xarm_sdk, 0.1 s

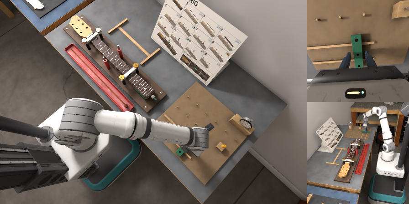R 402 -407 31, 0 0 -100, 0 -100 0, 43. Camera 251 -362 891, 20 23 -95, 72 -70 -2
arm.set_servo_cartesian([402.4, -407.0, 30.6, -179.9, -0.1, -0.2])
arm.set_gripper_position(334)

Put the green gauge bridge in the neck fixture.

arm.set_servo_cartesian([402.5, -407.1, 23.0, -179.9, -0.1, -0.2])
